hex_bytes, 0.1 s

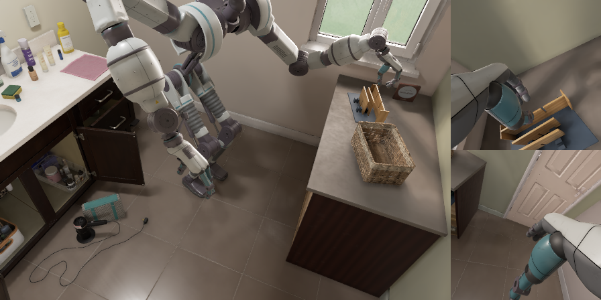R -53 867 730, 0 100 0, 78 0 -62, 119, tips 21 -14 152, 30 130 154, 6 130 155. L 909 881 1478, 0 100 -1, -98 0 18, 24, tips 22 -36 153, 30 -80 154, 6 -81 154. Base. Camera 1758, 4 70 72, 100 -6 0

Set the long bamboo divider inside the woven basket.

80080080080080080000080080080080080080080080080077C7A18947FD8027E3CC7800800800800800800800800800800800800
